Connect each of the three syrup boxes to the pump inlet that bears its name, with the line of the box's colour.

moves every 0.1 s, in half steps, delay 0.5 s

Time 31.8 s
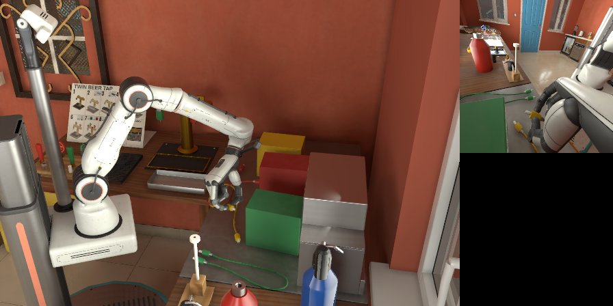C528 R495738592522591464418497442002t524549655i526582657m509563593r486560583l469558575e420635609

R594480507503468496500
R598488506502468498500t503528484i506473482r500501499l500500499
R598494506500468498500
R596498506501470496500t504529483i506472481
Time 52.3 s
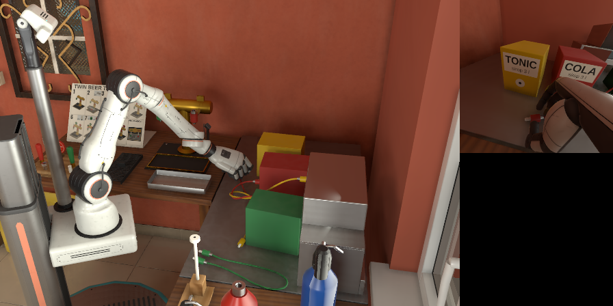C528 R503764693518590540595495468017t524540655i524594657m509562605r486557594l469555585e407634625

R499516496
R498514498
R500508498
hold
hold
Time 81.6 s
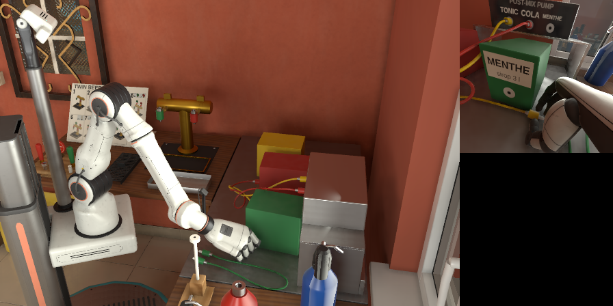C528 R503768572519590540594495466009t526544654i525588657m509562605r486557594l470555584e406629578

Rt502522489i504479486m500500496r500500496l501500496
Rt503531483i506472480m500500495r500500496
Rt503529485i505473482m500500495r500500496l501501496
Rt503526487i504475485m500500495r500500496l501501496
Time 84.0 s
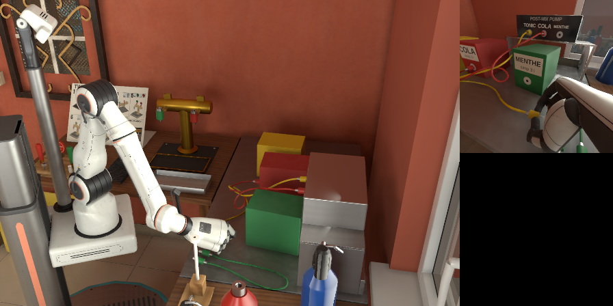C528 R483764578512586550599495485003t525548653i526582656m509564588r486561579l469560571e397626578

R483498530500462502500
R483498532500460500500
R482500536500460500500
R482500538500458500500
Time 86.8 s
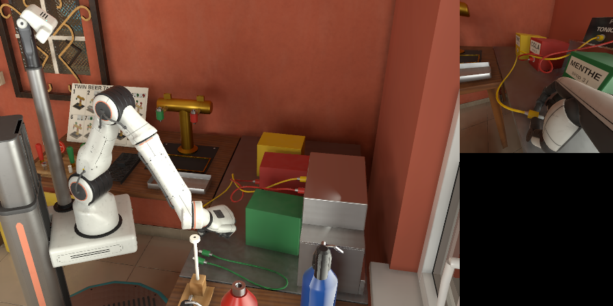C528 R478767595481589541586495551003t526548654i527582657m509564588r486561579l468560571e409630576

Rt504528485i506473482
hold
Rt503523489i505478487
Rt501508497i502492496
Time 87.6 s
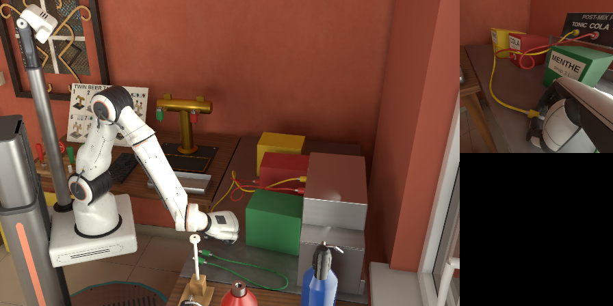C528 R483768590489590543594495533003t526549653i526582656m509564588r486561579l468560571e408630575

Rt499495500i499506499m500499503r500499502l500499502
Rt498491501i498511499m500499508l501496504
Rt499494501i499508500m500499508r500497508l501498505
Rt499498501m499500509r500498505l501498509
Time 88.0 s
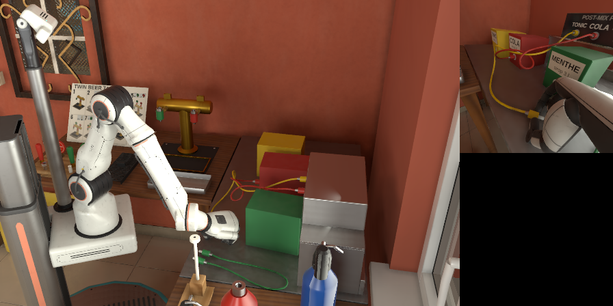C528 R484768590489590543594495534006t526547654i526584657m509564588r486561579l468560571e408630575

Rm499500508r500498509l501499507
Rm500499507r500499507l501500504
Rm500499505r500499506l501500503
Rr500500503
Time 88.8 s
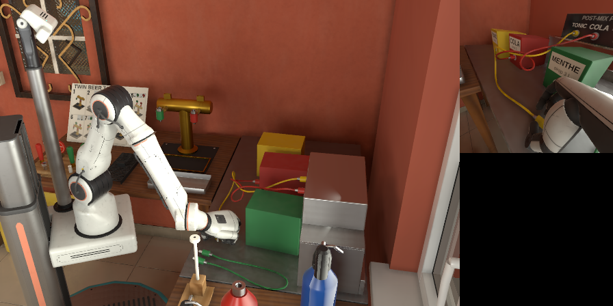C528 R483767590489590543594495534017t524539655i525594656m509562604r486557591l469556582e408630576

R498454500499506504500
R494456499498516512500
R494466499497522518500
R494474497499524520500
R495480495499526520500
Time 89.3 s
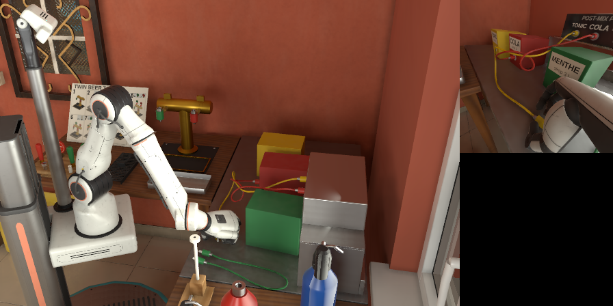C528 R484767590489590543594495533017t524539655i525594656m509561605r486557594l469556584e407630576

R493480495497528520500
R492482497497526518500
R494484497497526518500
R496486497495526517500
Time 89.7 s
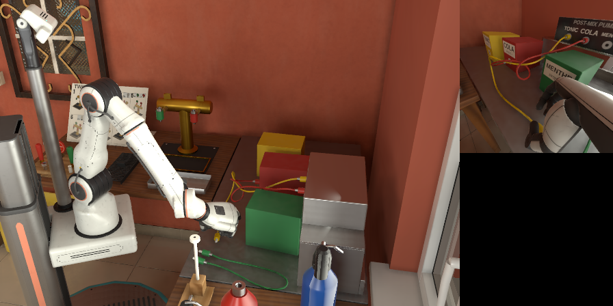C528 R483758589487589543597503523017t524539655i525594656m509561605r486557594l469556584e398625582

R496488497495524515500
R497490495498526514500
R497490495498526514500
R499490496496524513500
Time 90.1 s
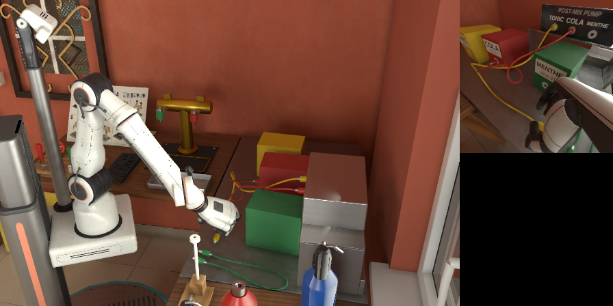C528 R481754588483588545599517503017t524539655i525594656m509561605r486557594l469556584e391623586

R501492496496526513500
R501494496496526512500
R501494496496526512500
R501494496496526512500
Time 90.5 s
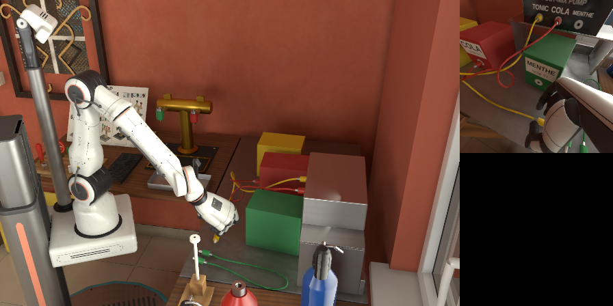C528 R481751587482587547594528483017t524539655i525594656m509561605r486557594l469556584e386622589

R501496496496526510500
R501496496496526510500
R503498496496526510500
R505498497496528510500
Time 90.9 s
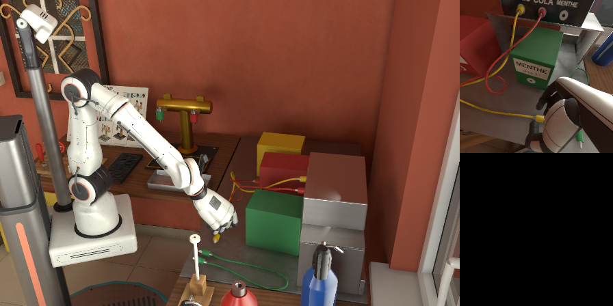C528 R481750586484586548586536464017t524539655i525594656m509561605r486557594l469556584e382622591

R503498496494528509500
R503498496494528509500
R502500498495530507500
R504502499495530507500
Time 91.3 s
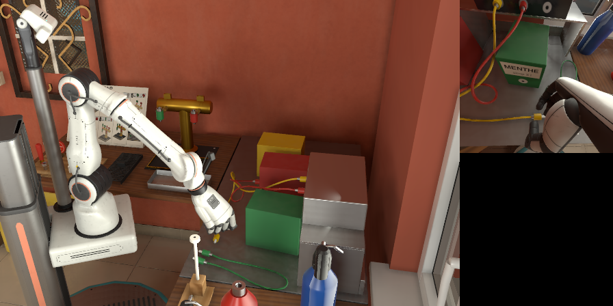C528 R481749586487586549576540449017t524539655i525594656m509561605r486557594l469556584e380621592

R504500499492532509500
R504500499492534509500
R504502499493534507500
R502504500491536507500
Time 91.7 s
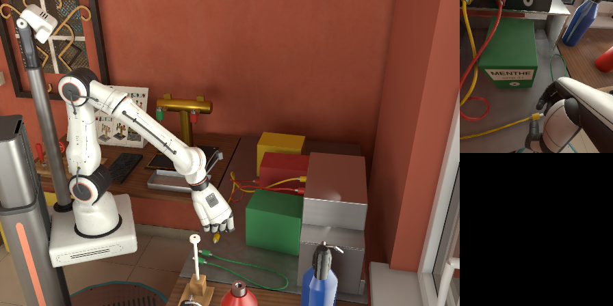C528 R482748585492587548558543431017t524539655i525594656m509561605r486557594l469556584e380621593

R504504501489538506500
R504504503489540506500
R504504503487542506500
R503506505485546506500
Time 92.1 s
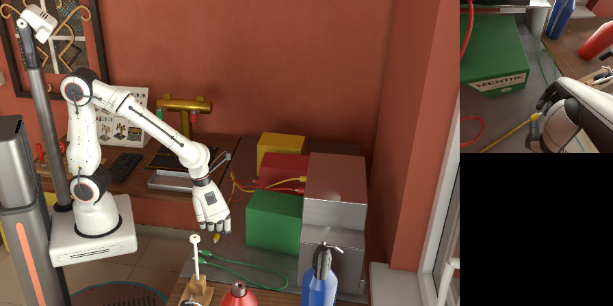C528 R484748584499589545538543418017t524539655i525594656m509561605r486557594l469556584e381621593

R503506507485548504500
R501508508483548503500
R501508508483548503500
R500508510483548503500
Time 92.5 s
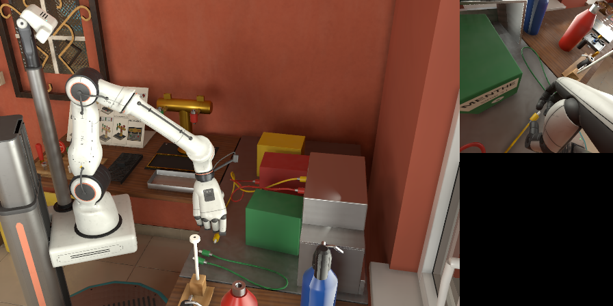C528 R485750584507592538511537408017t524539655i525594656m509561605r486557594l469556584e385622594

R500506510481548503500
R498508512482546501500
R498508512480548501500
R498508512480546501500
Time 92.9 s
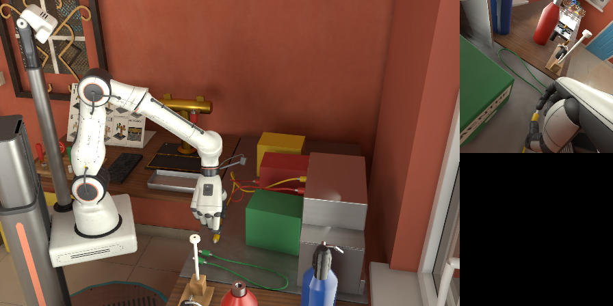C528 R486751584515596525480527406017t524539655i525594656m509561605r486557594l469556584e394623596

R498508512480548501500
R498508512480546499500
R498510514480546499500
R498510514480546499500
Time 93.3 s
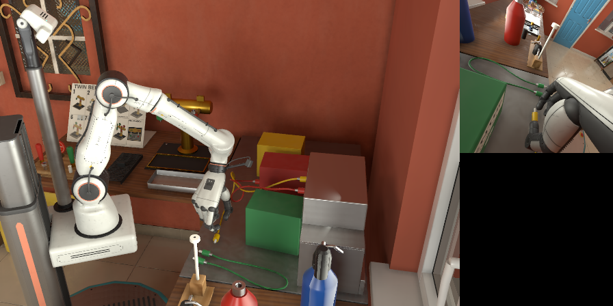C528 R487752585519598501443512419017t524539655i525594656m509561605r486557594l469556584e405627600

R500510512480544499500
R498508510482538499500
R499506508486530500500
R499502504492518499500
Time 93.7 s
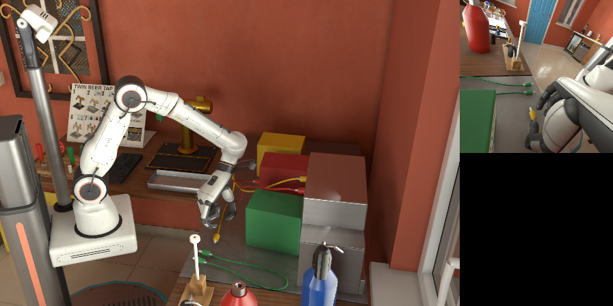C528 R486754586517597481420502439017t524539655i525594656m509561605r486557594l469556584e418633604

hold
R496500497
hold
R498498500500500500500
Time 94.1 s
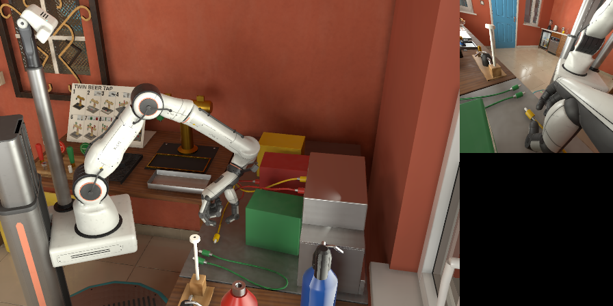C528 R486756588507591460404495472017t524539655i525594656m509561605r486557594l469556584e429642608

hold
R498502498
R492510489500504500500
R483518477500508500500
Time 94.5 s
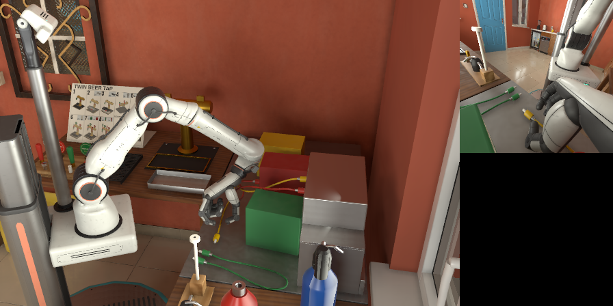C528 R486756589504590456402495481017t524539655i525594656m509561605r486557594l469556584e432644608

R479526470500512500500
R477532470502512500500
R483536477500508500500
R491532490
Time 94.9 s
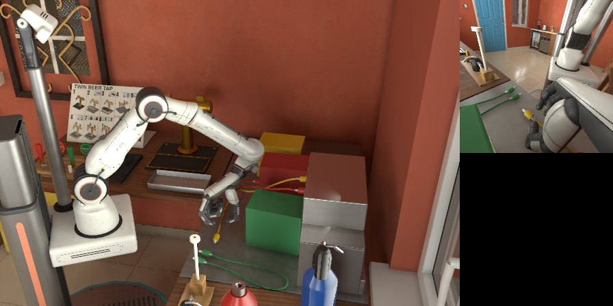C528 R486756589504590456402495481017t524539655i525594656m509561605r486557594l469556584e432644608

R496526497
R498516500
R498508500
R498504500502500500500t499500501
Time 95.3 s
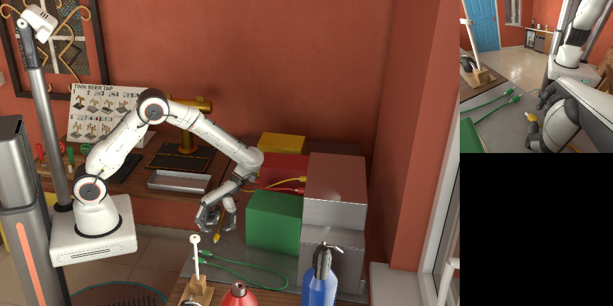C528 R481762583500590456401494488017t524539655i525594656m509561605r486557594l469556584e433645605

Rt498499501
R496504497t499504501i500495500
hold
Ri500495500
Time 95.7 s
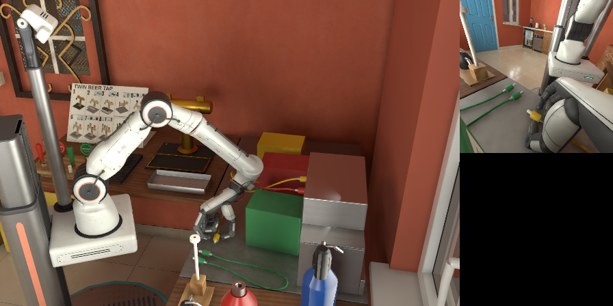C528 R481768582500589455401495490016t525540654i525594656m509561605r486557594l469556584e436647605

Ri500495500
Rt498502501i500495500
Ri501495500
Rt498503501i501495500
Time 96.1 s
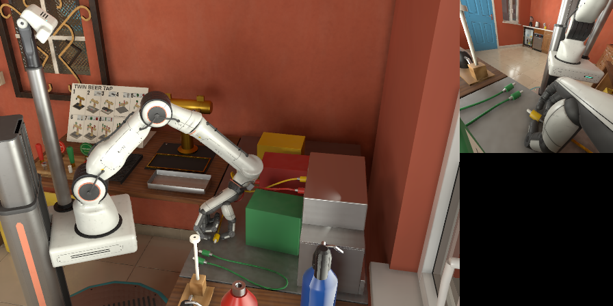C528 R481768582500590456401495490015t526541654i525593656m509561605r486557594l469556584e435647605

Rt498499500i500499499
Rt500511495i502488493m500500498r500500498l501500498
Rt501523489i504478486m500500495r500500496l501501496
Rt503530485i506472482r500500496
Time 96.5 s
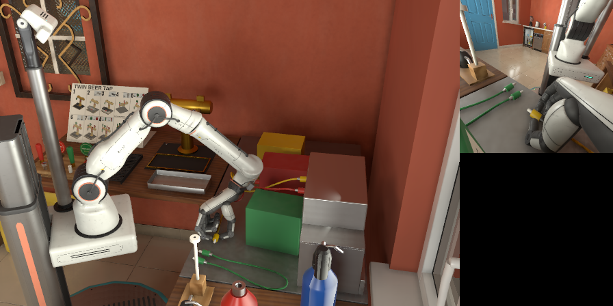C528 R481768582500590456401495490008t526544654i525587657m509561605r486557594l469556584e435647605

Ri505474483m500500495r500500496l501501496
Rt504529487i503472483m500500496r500500496l501501497
Rm500500496r500500496l501501497
Ri506473483m500500496r500501496l500501497
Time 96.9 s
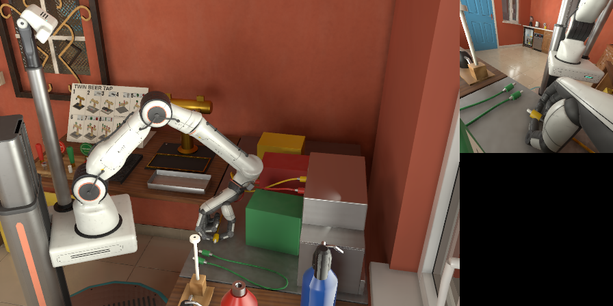C528 R481768582500590456401495490006t526545653i526584656m509561605r486557594l469556584e435647605

Rt505528486m500500496r500501496l500501497
Ri506472482m500500496r500501496l500501497
R498488500m500501496r500501496l500501497
R498468500
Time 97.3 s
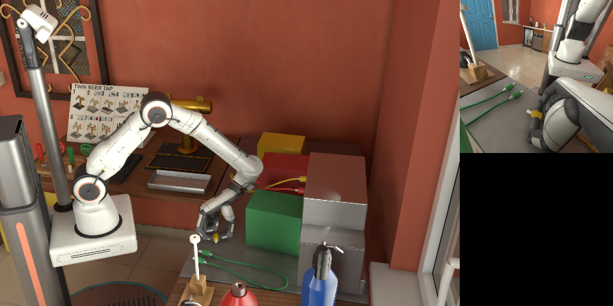C528 R481768582500590456401495490002t525548652i526582655m509561598r486557588l470557579e436647605

R496444513500494500500t505527487i506474484m500501497r499502498l500501498
R490428535500486500500t505523490i505477487m500501497r499501497l500501498
R486426561498480500500t504519492i504481489m500501497r499502498
R483436580498476500500t504522490i504479487m500502499r500502498l500500499
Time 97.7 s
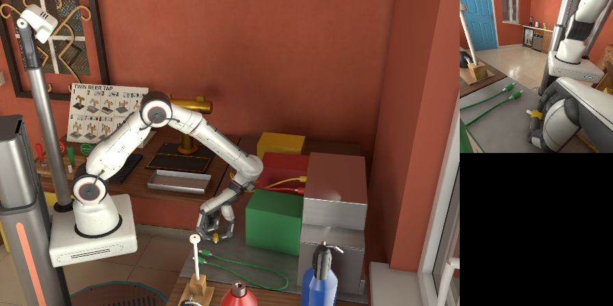C528 R481768582500590456401495490002t525548652i526582656m509561593r486558583l470559575e436647605

R479444590500472500500t505525488i505476485m500501500
R479446594500472498500t505528485i505473482r500501500l501499501
R479446594500474498500t506529485i504472481m500500501
R479450592502474498500
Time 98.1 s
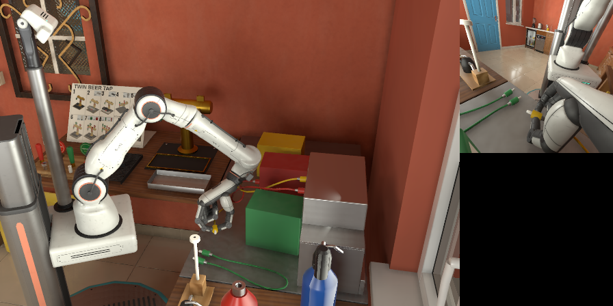C528 R480758585502590456401495485003t524548653i526582656m509563589r486559580l469560572e429641606

R481454592502474498500
R485456593502474498500
R493462596505472497500
R502472600509472495500
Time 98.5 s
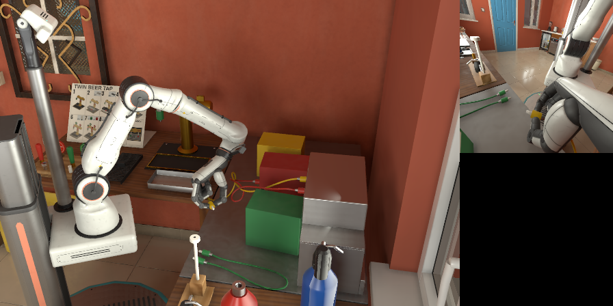C528 R477744604512590458406496465003t524549653i527582656m509564588r486561578l468560571e418635613

R519488596513474494500
R534504593517476493500
R545516586519478493500
R551522585522478491500
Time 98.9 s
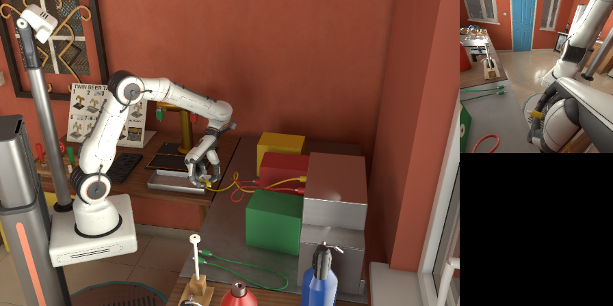C528 R474734625522590462415498447003t524549653i526582656m509564589r486561579l469559572e409632619

R556526582522480491500
R556528578522480491500
R557528576524480490500t507529485i506473482
R556528578524480490500
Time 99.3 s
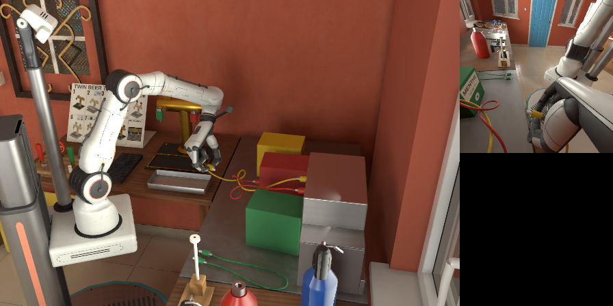C528 R477731644531591472426505433003t524549653i526582656m509564589r486561579l469559572e408634625

R556530578522480489500
R556534580520478489500
R554534580520478489500
R550536581520480487500
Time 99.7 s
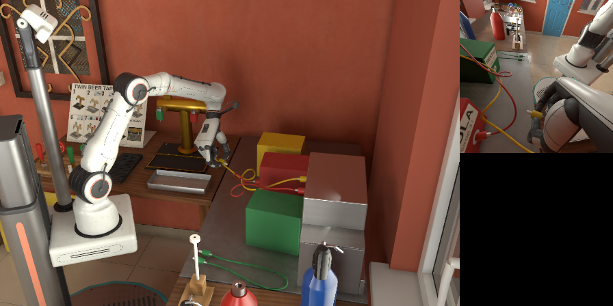C528 R488736665538592490437518424003t524549653i526582656m509564589r486561579l469559572e412639632

R546540580518482487500
R540544579514482486500
R532540566512484486500
R522532550510488487500
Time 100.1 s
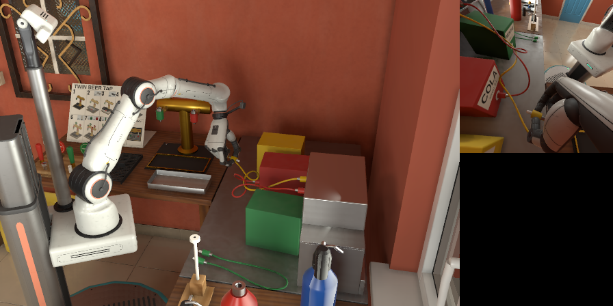C528 R501743684544589508450532420003t524549653i526582656m509564589r486561579l469559572e417645638

R514518529507492493500t507529484
R505506509t504530484i506470481
hold
R501498496t504526487i506473484m500500499l500500499
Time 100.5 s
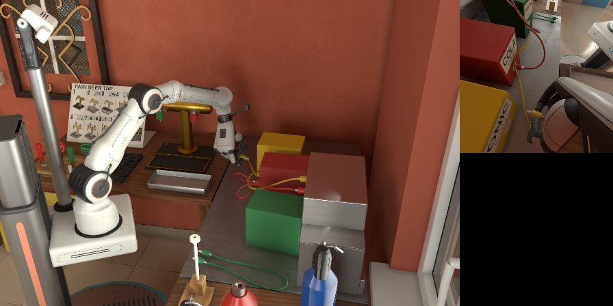C528 R512753705549583526466546418003t524549653i526582656m509564589r486561579l469559572e421654645

Rt504523490i504476487m500501497r499502497l500501498
Rt504519492i503480489m500501496r499501497
R499498496t504515495i503484492m500501498r499502498l500501499
R489496490503500509500m500500501r500500501l501500501
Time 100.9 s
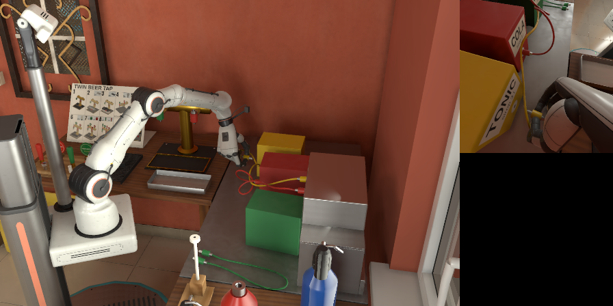C528 R515757713552579532473551418003t524549653i526582656m509564589r486561579l469559572e421658648

R478492484505500519500
R469480477506500525500t505517492i502482490m500499502l501499502
R463466476506500523500t505521490i505479488m500499502r500500501
R469450481505500517500t505524488i505476486
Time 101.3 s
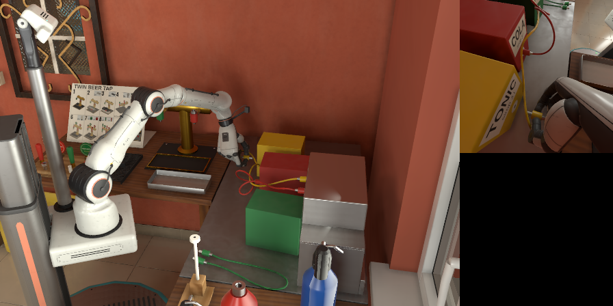C528 R515758713552579533474551418003t522549653i528582657m509565586r485562577l468560570e421657648

R478438488502500511500t506527486i506474483
R485434495501500504500t506530484i506471481
R491432503500500500500t507533482i507469479
R496432512497500493500
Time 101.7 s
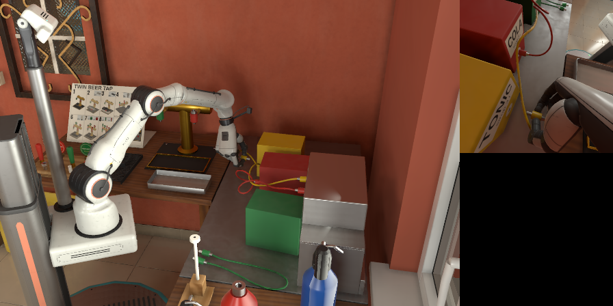C528 R511756710543583535468550420004t522548655i525582657m509565587r486562578l468560571e422655645

R501438520496500487500
R502448523496500485500
R505460521496500487500
R504478513497500491500
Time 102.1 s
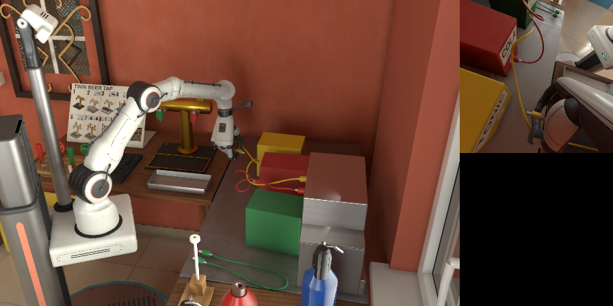C528 R505745708536586537464550421003t522548654i526581657m509564589r486562579l468560572e419649641

hold
hold
hold
hold
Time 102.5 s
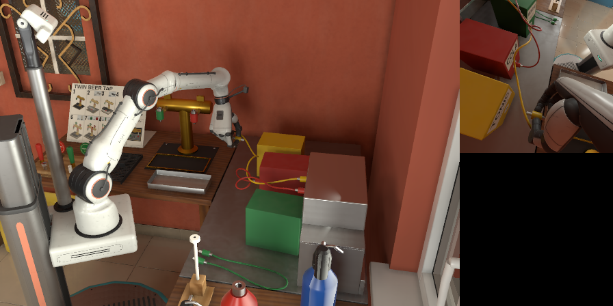C528 R506731712542583536468550420003t522549654i526581657m509564589r486562579l468560572e416648642

hold
hold
R499496496
hold
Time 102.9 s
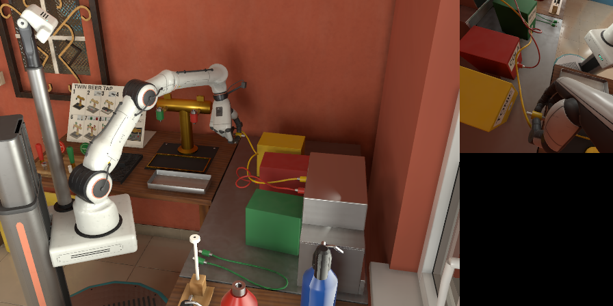C528 R506729714545582535469551419003t522549654i526581657m509564589r486562579l468560572e416649643

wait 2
R495486493495496493500
R492470487490492486500
R489454482485488481500
R489448478481486479500
R489444478480484476500
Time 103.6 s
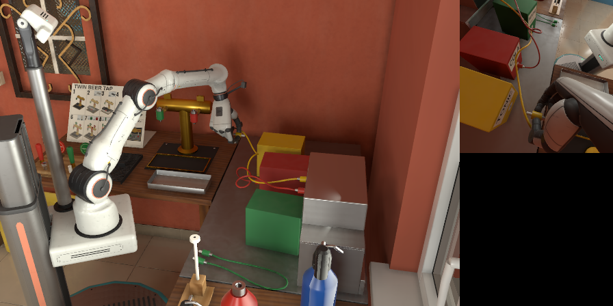C528 R506729713545582535469551419003t522549654i526581657m509564589r486562579l468560572e416648643

R490444476480484474500
R488444476480484474500
R488444476478484474500
R489444478478484474500
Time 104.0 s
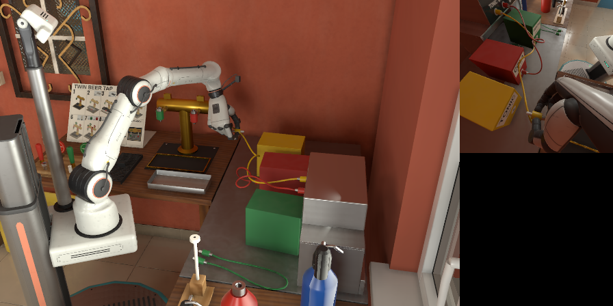C528 R505722711551580531481546413003t522549654i526581657m509564589r486562579l468560572e412644641

R489446478480486474500
R490446476480486474500
R489448478481486477500
R491456480485488479500
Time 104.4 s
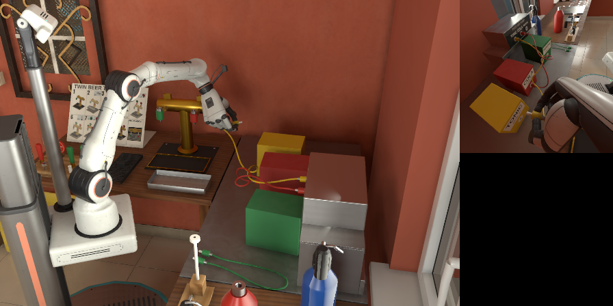C528 R504710706561574528500535406003t521549654i526581657m509564589r486562579l468560572e403637636

R494468485488492484500
R497484491
R499494496
Rt507530483i506470480
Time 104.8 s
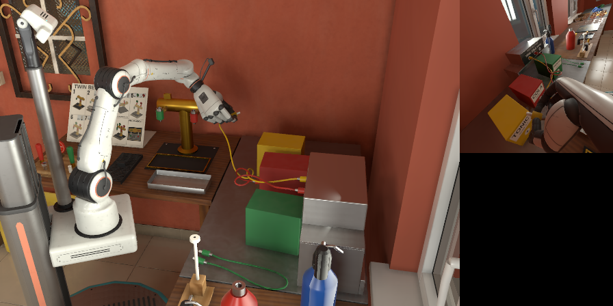C528 R502698702571566526517519403003t521549654i526581657m509564589r486562579l468560572e396632631

Rt507527486i505474483m500500498r500501498l500500499
Rt506523489i504478486m500501497r500501497l500501498
Rt506518492i503481490
Rt506515494i502484492m500500499r499500499
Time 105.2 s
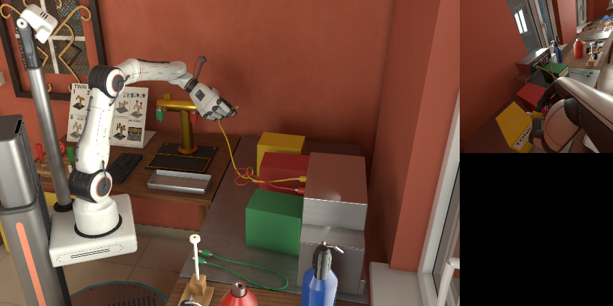C528 R501692699575561525524510404003t521549654i526581657m509564589r486562579l468560572e392629627

Rm500499501r499500501l501499501
hold
Ri502484491m500500502r500500501
hold
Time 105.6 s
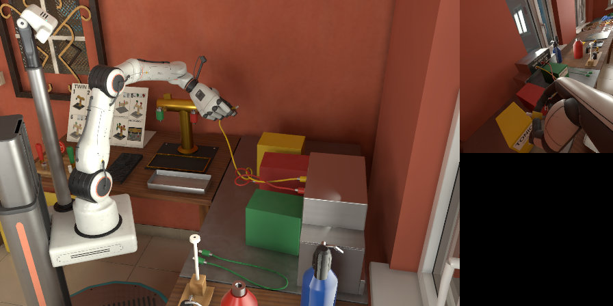C528 R502692699575561525524510403003t521549654i527581657m509565586r486562577l468560570e393630627

hold
hold
R500512498505502507500
R500528498510504514500
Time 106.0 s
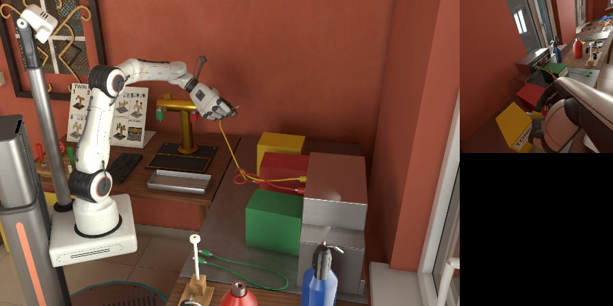C528 R502692699575561525524510403003t521548655i527582658m509564587r485562578l468560571e393630627

R504544501515508521500
R504552503518510525500t506520491i503481489m500499501r500499501l501500501
R506560503520510528500t506523489i503478487
R505566505520510528500t507526487i503475484
R507568507520510526500t508528485i503473482
